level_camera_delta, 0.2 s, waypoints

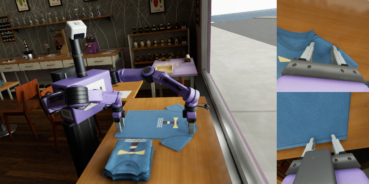R -185 620 1034, -1 100 0, -21 0 -98, 56. L 239 620 945, -1 100 0, -20 0 -98, 56. Base. Camera 1444, -4 35 93, 99 11 0

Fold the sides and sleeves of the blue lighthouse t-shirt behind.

R499511499500500500500 L500511500500500500500 B500500500
